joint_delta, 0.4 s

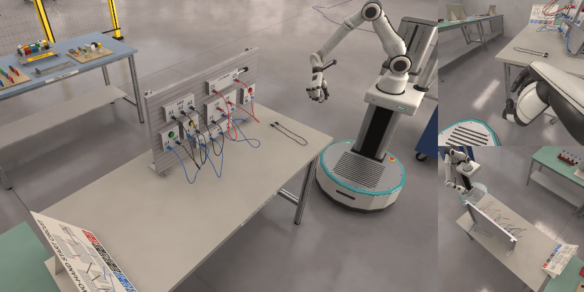R joints 79 36 114 29 76 -123, 292 -317 44, 3 55 -83, 100 -5 0, 10, tips 25 44 155, 25 90 157, 9 62 105, -14 57 94, -30 55 85. Torso joints 531. Base. Camera 2136 179 1093, -63 -46 -63, -59 80 1

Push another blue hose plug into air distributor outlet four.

R500501500500501500499t500500500i500500500m500500500r500500500l500500499 B449390576
